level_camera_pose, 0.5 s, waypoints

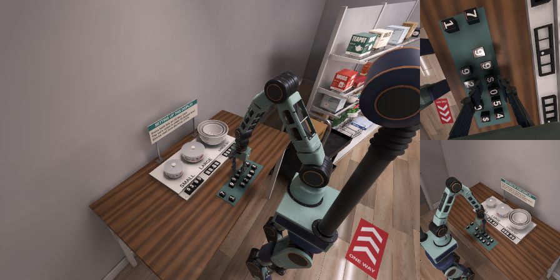R 174 880 818, 0 100 0, -81 0 59, 41. Base. Camera 944, 0 62 78, 100 -1 0
R544720454500600500419500559041 B500500500

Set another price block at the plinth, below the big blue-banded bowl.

R544726455500600500419500559025
